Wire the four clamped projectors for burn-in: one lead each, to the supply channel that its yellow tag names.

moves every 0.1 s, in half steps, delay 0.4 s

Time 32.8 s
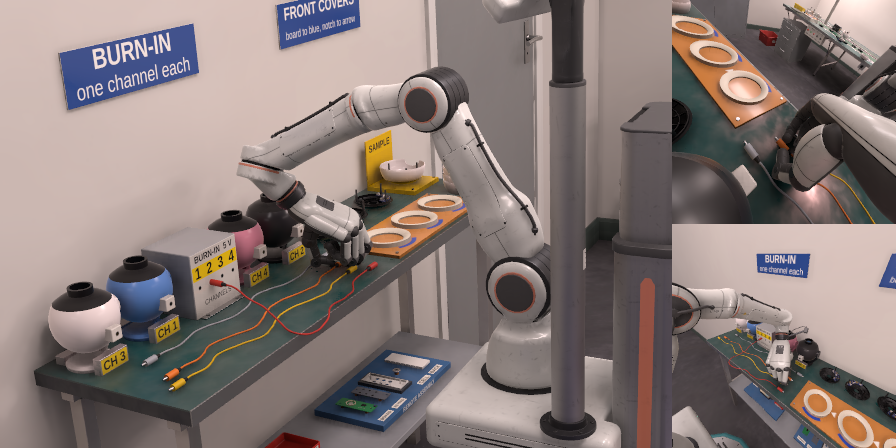C518 R489682742502598519599499490002t524549654i525584656m509561605r486557594l470556584e536583678

Rt502511495i502490494r500500496
R501488499t501510496i502490496m500500495r500500496l501501496
R500472494501498499500m500500496r500500496
R496456484506492497500t501510496m500500496r500500496l501501497
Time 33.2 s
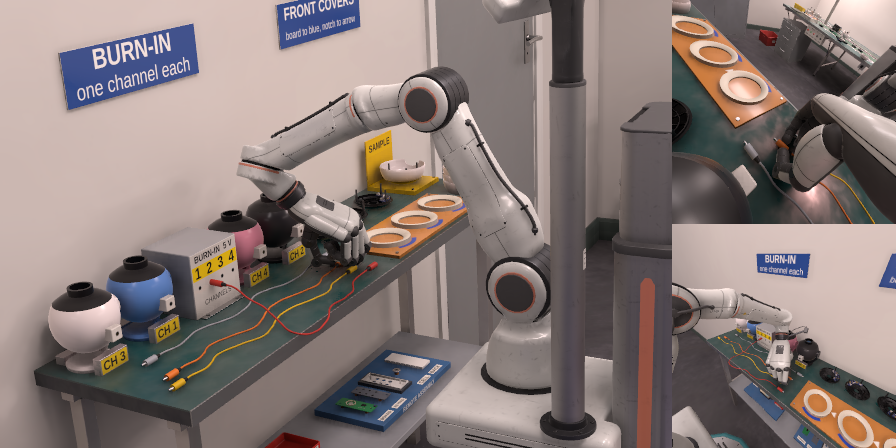C518 R489682742502598519599499490000t524550654i526581656m509561604r486557593l470556584e536583678

R490444469513486496500t502511495i502490495m500500496r499501496l500501497
R482436448520478492500t502512495i502489495m500500496r499501496l500501497
R471436428526468490500i501489495m500500496r499501496l500501497
R465444413527462491500m500501496r500501496l500501497
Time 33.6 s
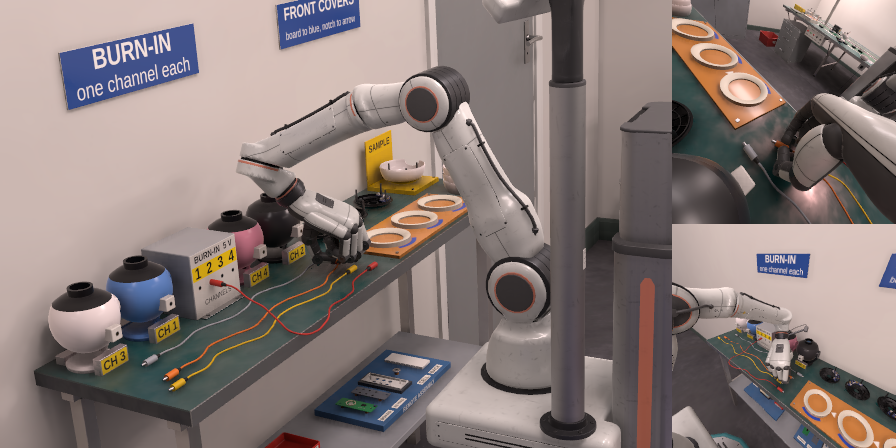C518 R489679742503598520600499491000t524553653i527578655m509562598r486557588l470557579e537582677

R461454405527458491500
R455466405522456491500
R449478405517454489500m500502498r499502499l500501499
R449488408513454491500
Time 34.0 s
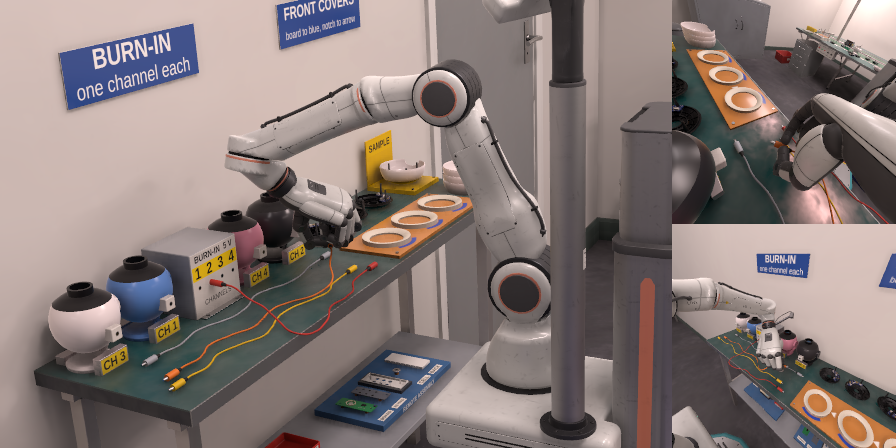C518 R485666732503594533600495508000t525553654i527578656m509562593r486558583l470558575e542578668

R444498408509452489500
R441506410507452488500r500502499
R436514414506454489500
R432518421505456490500
